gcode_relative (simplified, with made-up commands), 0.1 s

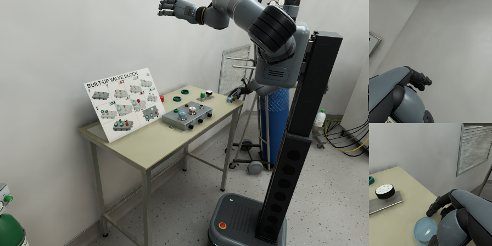R 309 -425 873, 55 31 -78, 39 -92 -9, 39, tips 17 8 124, 27 83 125, 6 44 75, -13 40 66. L 494 165 1439, 74 -64 -21, -67 -67 -32, 96, tips 17 13 122, 29 -106 123, 6 -107 125, -18 -107 121. Base. Camera 31 1163 1493, 32 -82 -47, -92 -39 5

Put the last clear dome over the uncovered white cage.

T1 G91 G1 X-0.3 Y0.1 Z-1.3 A0.0 B0.0 C0.0 S34.9
T1 M100 (thumb) 0.1 1.0 0.0
T1 M100 (index) -1.1 -2.5 0.0
